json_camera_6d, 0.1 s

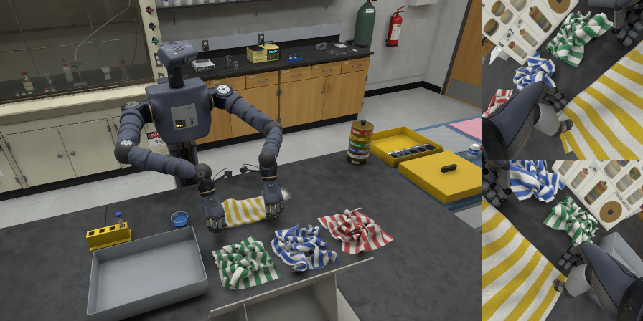R -92 254 1247, -2 77 63, 45 57 -69, 32, tips 15 23 124, 21 70 125, 4 70 125, -13 69 122, -28 71 110. L 112 210 1298, 3 76 64, -15 -63 76, 33, tips 15 -23 125, 21 -71 125, 4 -71 125, -13 -70 122, -28 -71 109. Base. Camera 899, -5 -85 -52
{"right": {"position": [-0.092, 0.254, 1.247], "rotation": [0.893, -0.272, 0.358, 0.449, 0.572, -0.686], "gripper": 0.032, "thumb": [0.015, 0.023, 0.124], "index": [0.021, 0.070, 0.125], "middle": [0.004, 0.070, 0.125], "ring": [-0.013, 0.069, 0.122], "little": [-0.028, 0.071, 0.110]}, "left": {"position": [0.112, 0.210, 1.298], "rotation": [-0.989, 0.116, -0.097, -0.149, -0.634, 0.759], "gripper": 0.033, "thumb": [0.015, -0.023, 0.125], "index": [0.021, -0.071, 0.125], "middle": [0.004, -0.071, 0.125], "ring": [-0.013, -0.070, 0.122], "little": [-0.028, -0.071, 0.109]}, "base": [0.000, 0.000, 0.000]}

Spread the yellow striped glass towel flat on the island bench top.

{"right": {"position": [-0.092, 0.254, 1.248], "rotation": [0.893, -0.272, 0.358, 0.449, 0.572, -0.686], "gripper": 0.031, "thumb": [0.015, 0.024, 0.124], "index": [0.021, 0.071, 0.125], "middle": [0.004, 0.070, 0.125], "ring": [-0.013, 0.071, 0.122], "little": [-0.028, 0.072, 0.110]}, "left": {"position": [0.112, 0.210, 1.298], "rotation": [-0.989, 0.115, -0.097, -0.148, -0.634, 0.759], "gripper": 0.031, "thumb": [0.015, -0.024, 0.124], "index": [0.021, -0.070, 0.125], "middle": [0.004, -0.070, 0.125], "ring": [-0.013, -0.070, 0.122], "little": [-0.027, -0.073, 0.109]}, "base": [0.000, 0.000, 0.000]}
